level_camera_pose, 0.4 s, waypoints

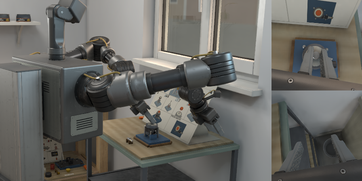R 328 484 1542, 55 79 29, 46 0 -89, 60. L 87 521 1788, 60 77 20, 32 0 -95, 15. Base. Camera 631, 0 21 98, 100 -2 0
R582621636555579529546500411060 L522630697560577520532500405015 B500500500

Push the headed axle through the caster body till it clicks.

L522633697560578520532500405006
